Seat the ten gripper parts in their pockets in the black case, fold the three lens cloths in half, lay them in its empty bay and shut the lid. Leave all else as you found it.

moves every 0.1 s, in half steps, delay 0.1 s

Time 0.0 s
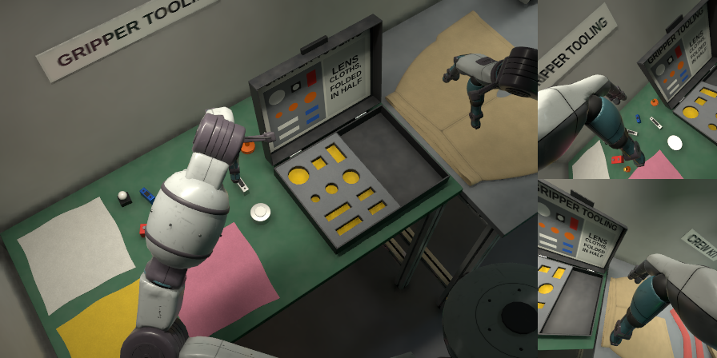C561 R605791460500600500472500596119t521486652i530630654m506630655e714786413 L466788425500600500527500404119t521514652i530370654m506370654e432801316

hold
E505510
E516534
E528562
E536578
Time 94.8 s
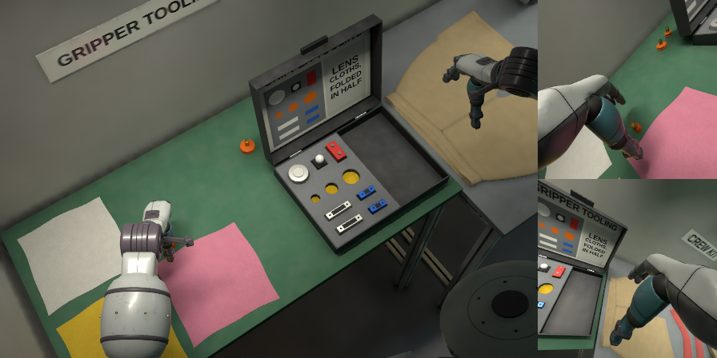C561 R605791461500600500472500596119t521486652i530630654m506630655e714786412 L421854402500600500515500401066t522501654i522383655m508446593e430812263

L498514499t499491499i499510499
L500514500t500490500i500510500
L499514502t500490500i500510500
L500516500t500489500i500511500
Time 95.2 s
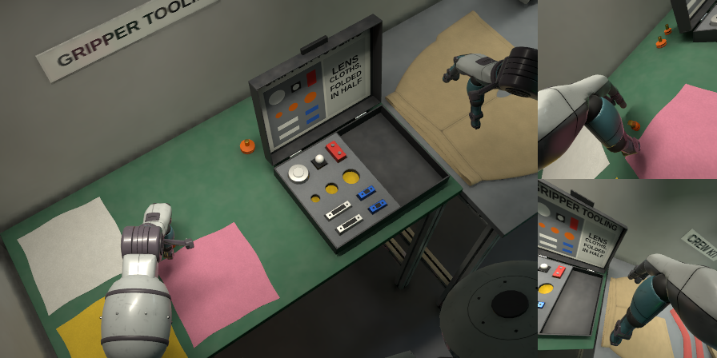C561 R605791460500600500472500596119t521486652i530630654m506630655e714786413 L421857402500600500515500401048t522490653i522396655m508446593e430812263

L498516499t500490500i500511500
L498514499t500490500i500511500
L497512500t500491500i501511500
L500512500t500491500i501511500
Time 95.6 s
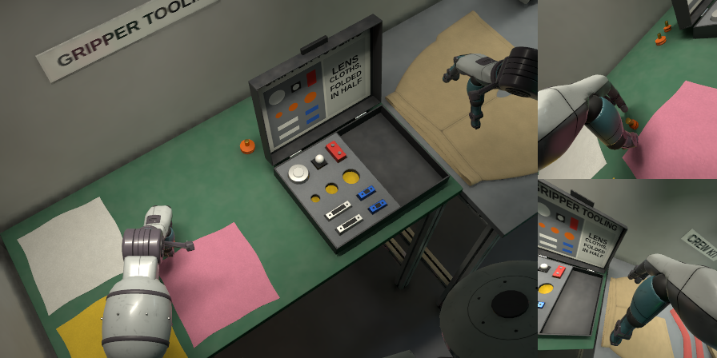C561 R605791460500600500472500596119t521486652i530630654m506630655e714786412 L420860402500600500515500401027t521476653i522411655m508446593e430812262

L500510500t500491500i501504500
Lt500491500i500504500
Lt500501500
Lt500498499i500507499m500499498
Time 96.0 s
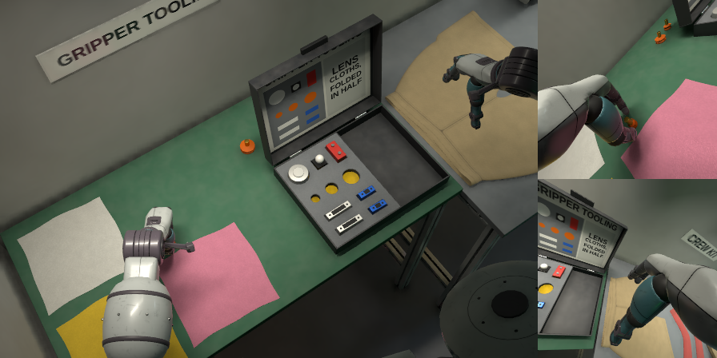C561 R605791461500600500472500596119t521486652i530630654m506630655e714786412 L420861402500600500515500401018t521470653i523416655m508446593e430812262

Lt500499500i500502500m500499500
Lt500498500
Lt500495499i500503499m500500499
Lt500499500i500501500m500500501
Lt500499500
Lt500496500i500503500m500500499
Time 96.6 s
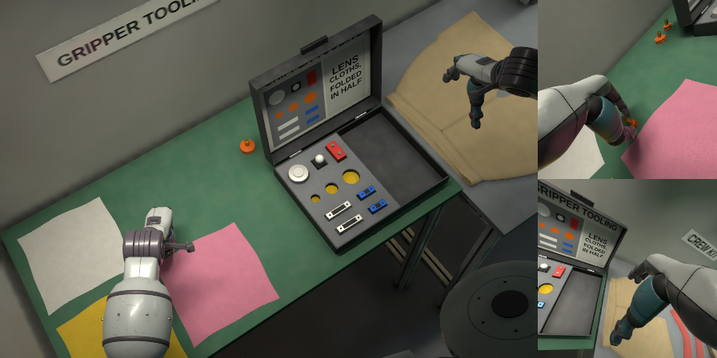C561 R605791461500600500472500596119t521486652i530630654m506630655e714786412 L420861402500600500515500401014t521466653i523419654m508446593e430812262

Lt500498500i500501500m500500501
Lt500496500i500503500
Lt500497501i500503501m500500501
hold
Lt500496500i501504500
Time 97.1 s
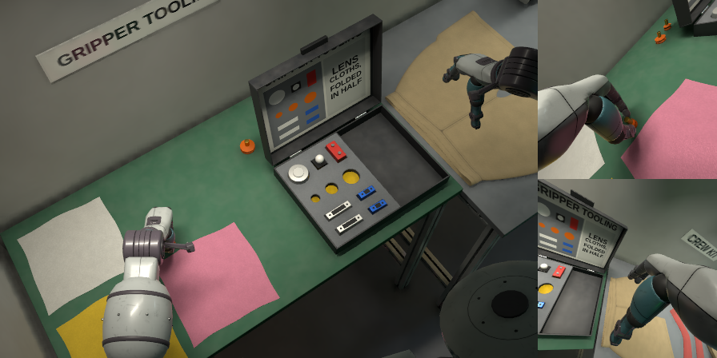C561 R605791461500600500472500596119t521486652i530630654m506630655e714786412 L420861402500600500515500401007t522462654i523423655m508446593e430812262

Lt500494500i501506500
Lt500494500i501506500
Lt500495500i500503500
Lt500497499i500504499
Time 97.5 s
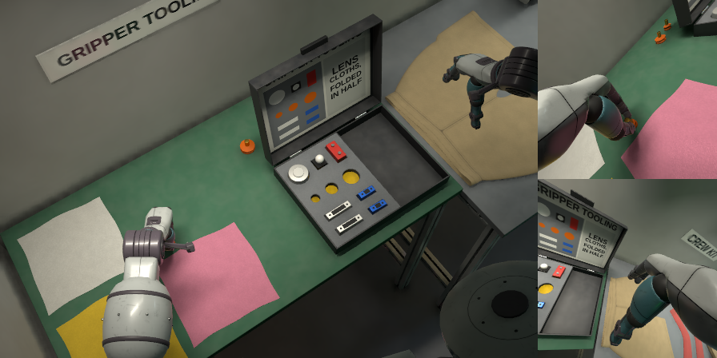C561 R605791461500600500472500596119t521486652i530630654m506630655e714786412 L420861402500600500515500401001t522458654i524427656m508446593e430812262

Lt500494497i501507497m500500497
Lt501492497i502510496m500501496
Lm500500496
L500500500t501491498m500500496
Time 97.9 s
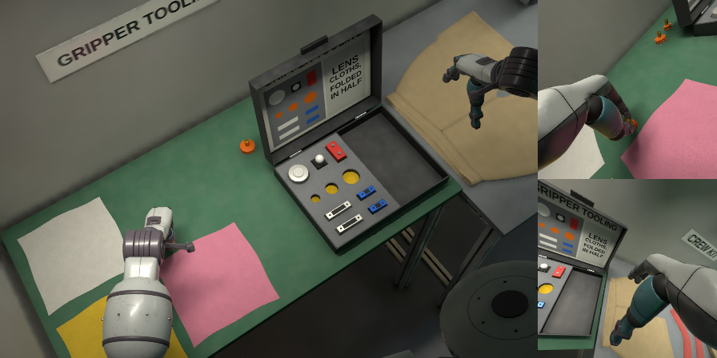C561 R605791461500600500472500596119t521486652i530630654m506630655e714786413 L420861402500600500515500401000t522457653i524428655m508446589e430812262

Li501509498m500500496
Lm500500496
hold
Lm500500496
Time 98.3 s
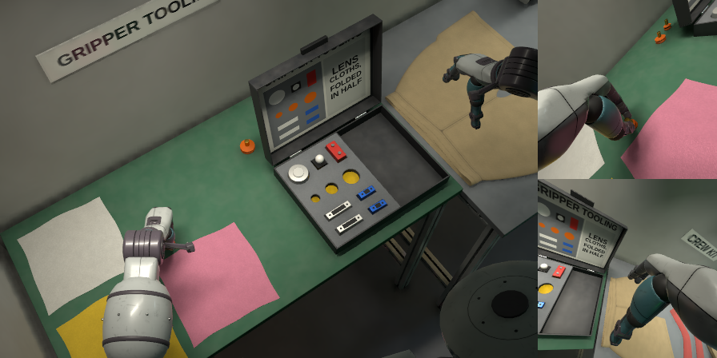C561 R605791461500600500472500596119t521486652i530630654m506630655e714786412 L420861402500600500515500401000t522457653i524428655m508446585e430812262

L500484500
L500458500m500500496
L506442502
L516440503500504500500m500499497
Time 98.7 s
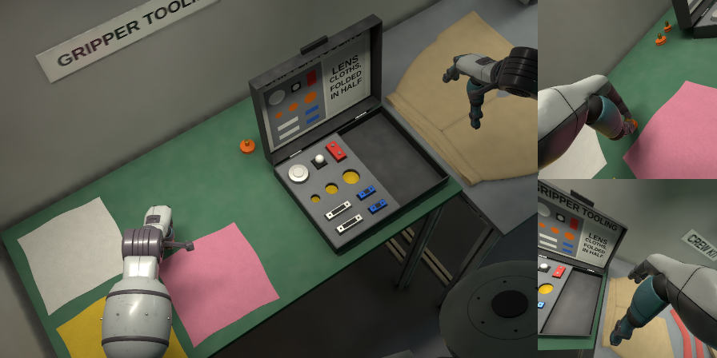C561 R605791461500600500472500596119t521486652i530630654m506630655e714786413 L420856402500600500515500401000t522457653i524428655m508446581e430812263

L542452509500508500500
L574464518499510502500
L596476526499510502500
L602482528498510499500
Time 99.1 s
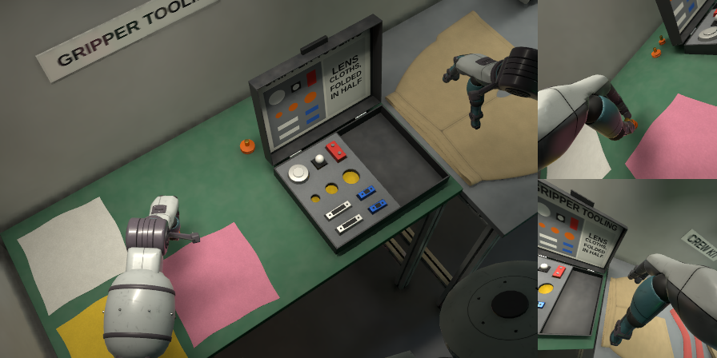C561 R605791460500600500472500596119t521486652i530630654m506630655e714786413 L431847405499600500509500400000t522457653i524428655m508445579e430811267

L597488527498510499500
L592490528500512500500e493490539
L589492528500512500500e493488539
L590490526501512498500e495488546
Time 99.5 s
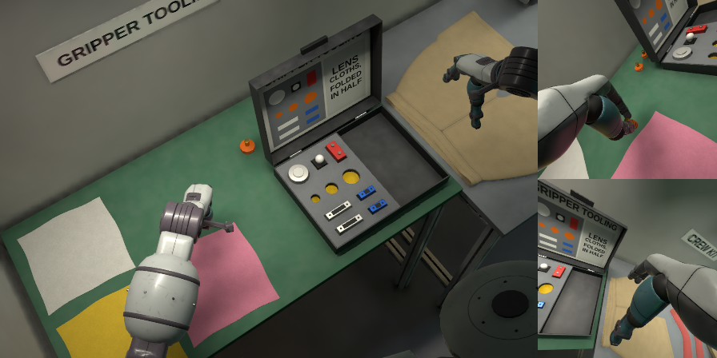C561 R605791461500600500472500596119t521486652i530630654m506630655e714785412 L451844411499600500501500400000t522457653i524428655m508445579e429809275

L590494526500512497500
L589494528500512497500
L590496526500512500500
L589496525500512500500
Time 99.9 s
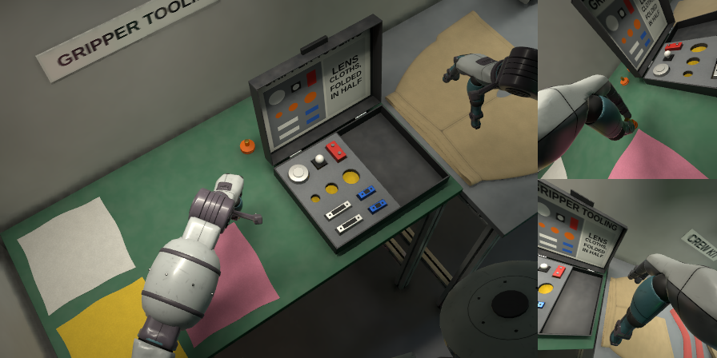C561 R605791461500600500472500596119t521486652i530630654m506630655e714786412 L470843416500600500493500400000t522457653i524428655m508445579e428808286

L590496526500512500500e502488562
L589496528500512500500e504484561
L590496526501512498500e507488563
L590498526500512497500e510488569
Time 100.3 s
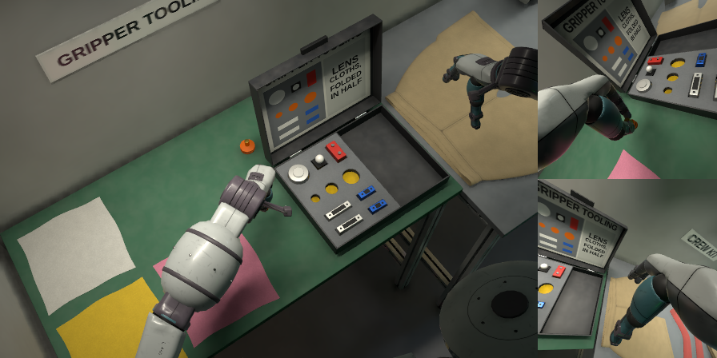C561 R605791461500600500472500596119t521486652i530630654m506630655e714786413 L491842422499600500483500401000t522457653i524428655m508445579e429805299

L592502530500512500500
L595504533500512500500
L591512532501512498500
L579516530501512498500e519496568
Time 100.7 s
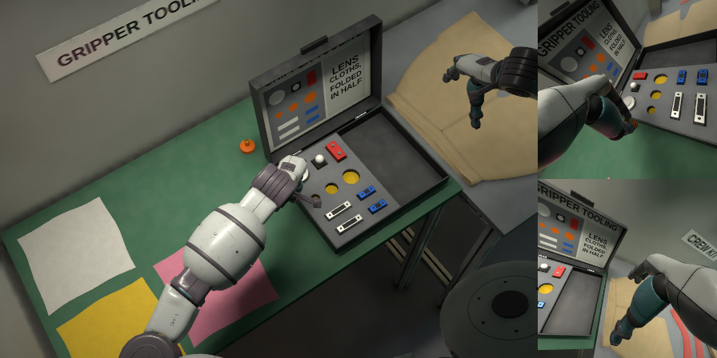C561 R605791460500600500472500596119t521486652i530630654m506630655e714786412 L509843428500600500476500403000t522457653i524428655m508445579e432804315

L556526521
L532534511
L513532503
L502516501
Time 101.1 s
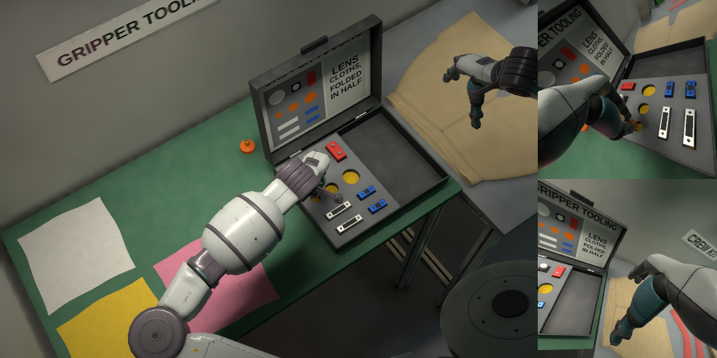C561 R605791461500600500472500596119t521486652i530630654m506630655e714786413 L519849432500600500472500404000t522457653i524428655m508445579e434805322

hold
hold
L500500500500502500500
L500504500502502501500
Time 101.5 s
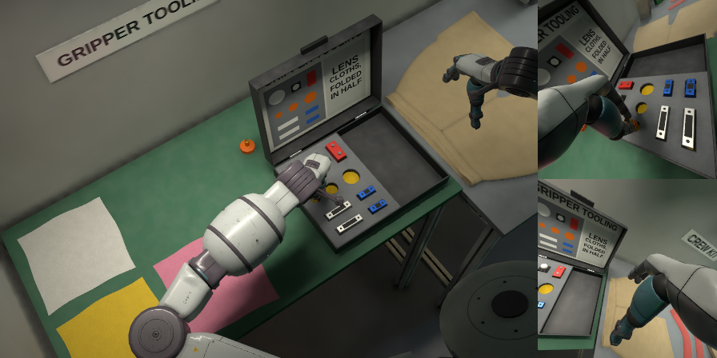C561 R605791460500600500472500596119t521486652i530630654m506630655e714786412 L519850432500600500472500404000t522457653i524428655m508445579e434806322

L497508500504500501500
L497510500506500500500
L497510500
L500512500
